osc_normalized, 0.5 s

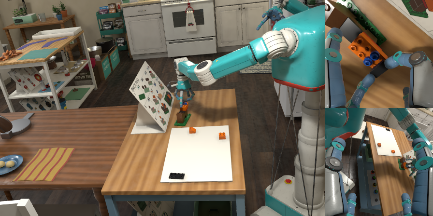R 327 -53 418, -31 82 -48, 94 20 -27, 126, tips 0 -73 123, 72 0 123, 0 72 123, -72 0 123. L 531 415 86, -4 5 -100, 81 59 0, 26, tips 0 21 111, 77 0 122, 0 -19 111, -76 0 121. Base. Camera -861 1404 912, 77 -46 -45, -57 -81 -14

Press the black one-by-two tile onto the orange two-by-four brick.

[0.000, 0.000, 0.000, 0.000, 0.000, 0.000, -1.00, 0.000, 0.000, 0.000, 0.000, 0.000, 0.000, 0.000, 0.000, 0.000, 0.000, 0.000, 0.000, -0.014, 0.003, -0.030, -0.037, -0.034, -0.029, 0.81, 0.000, 0.000, 0.000, 0.000, 0.000, 0.000, 0.000, 0.000, 0.000, 0.000, 0.000, 0.000, 0.000, 0.000, 0.000]
